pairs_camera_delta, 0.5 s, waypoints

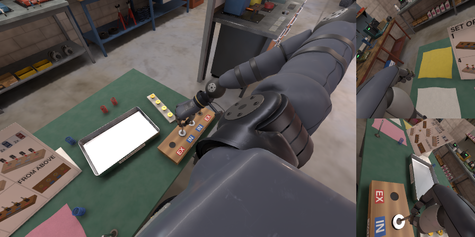R 22 29 655, -9 56 83, -96 16 -21, 0, tips 15 38 124, 16 54 125, 7 45 63, -11 43 56, -22 41 51. L -605 432 102, 0 57 82, 100 7 -5, 96, tips 15 12 123, 21 -106 124, 4 -106 125, -13 -107 122, -28 -104 102. Base. Head -50 55. Camera 673, 0 -57 -82

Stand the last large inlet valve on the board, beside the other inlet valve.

R: position x=+0 y=+4 z=+6 rotation rx=+0.2 ry=+0.1 rz=-0.1 thumb thumb_x=+1 thumb_y=+9 thumb_z=-3 index index_x=+1 index_y=-9 index_z=-3 middle middle_x=+0 middle_y=+0 middle_z=+0 ring ring_x=+0 ring_y=+0 ring_z=+0 little little_x=+0 little_y=+0 little_z=+0 | L: position x=+0 y=+0 z=+0
